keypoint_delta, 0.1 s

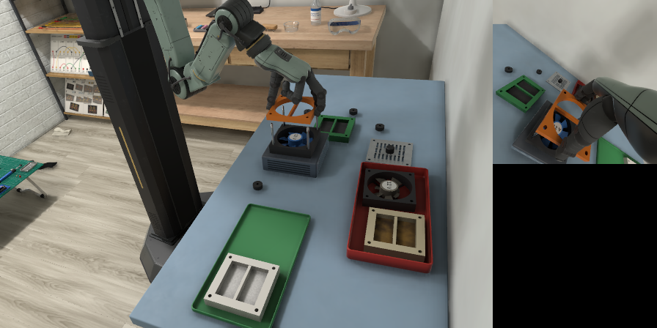R 68 456 841, 1 100 0, 93 -1 -38, 107, tips 19 -8 149, 30 119 151, 8 118 150, -13 52 67. Camera 623, -7 60 80, 99 12 0

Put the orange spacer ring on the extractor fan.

R500506500514500494486500505t502544503i499476503m500475499r500499500
